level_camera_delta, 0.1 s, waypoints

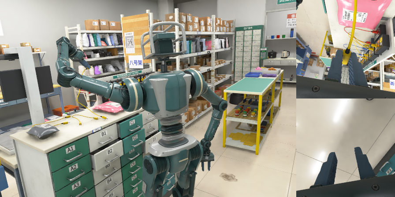R 376 931 1465, 1 100 0, -100 1 -6, 34. L -397 116 1419, 46 74 49, -72 -1 69, 13. Base. Camera 1515, -1 24 97, 100 6 0

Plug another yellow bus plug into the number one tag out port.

R500500500500500501500 L501471504505489494487 B500500500
